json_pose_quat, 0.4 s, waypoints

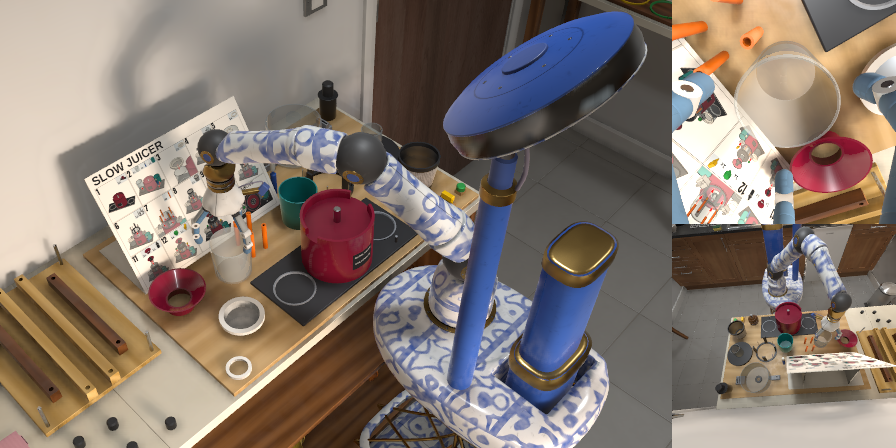R 525 268 139, 0 0 -100, -50 87 0, 114, tips 0 -65 147, 56 33 147, -56 33 147. Base. Camera -516 971 1433, 49 -50 -72, -71 -71 0
{"arm": {"position": [0.525, 0.268, 0.139], "rotation": [0.001, 0.257, -0.966, -0.001], "gripper": 0.114, "thumb": [0.000, -0.065, 0.147], "index": [0.056, 0.033, 0.147], "middle": [-0.056, 0.033, 0.147]}, "base": [0.000, 0.000, 0.000]}

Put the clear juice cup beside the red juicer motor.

{"arm": {"position": [0.524, 0.268, 0.096], "rotation": [-0.004, 0.257, -0.966, -0.003]}}
